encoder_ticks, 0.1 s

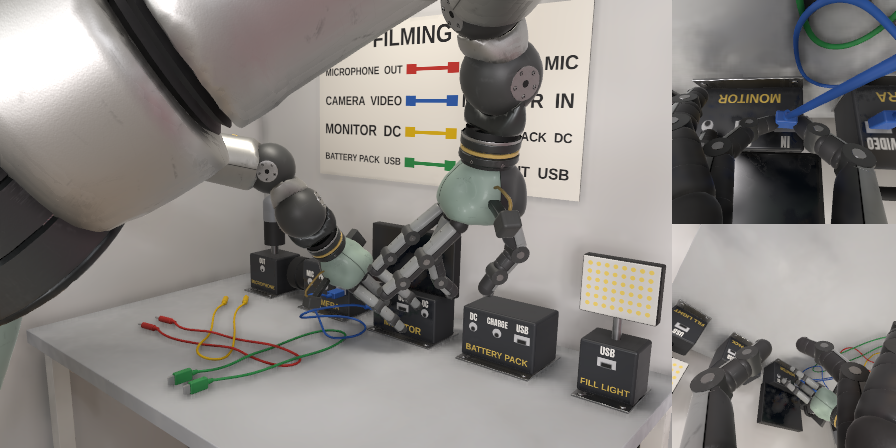R joints 130 36 -127 102 -56 24 17, 585 -172 193, 17 20 -96, -77 64 0, 23, tips 0 -21 145, 23 100 131, 0 20 147, -23 102 129. L joints 88 26 -101 76 -45 -26 33, 783 122 58, 67 -8 -74, 15 99 2, 13, tips 0 18 143, 23 -78 145, 0 -12 144, -23 -77 145. Torso joints 706. Base. Camera -11 -515 395, 72 66 -20, 68 -74 0
3523,2456,604,3209,1414,2325,2244,23,0,-21,145,23,100,131,0,20,147,-23,102,129,3049,2348,900,2909,1541,1751,2419,13,0,18,143,23,-78,145,0,-12,144,-23,-77,145,706,0,0,2048

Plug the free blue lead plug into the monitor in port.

3519,2453,603,3202,1415,2328,2241,23,0,-22,145,23,103,129,0,20,147,-23,102,130,3044,2334,899,2875,1555,1764,2403,0,0,-5,132,23,-78,145,0,20,125,-23,-78,145,706,0,0,2048
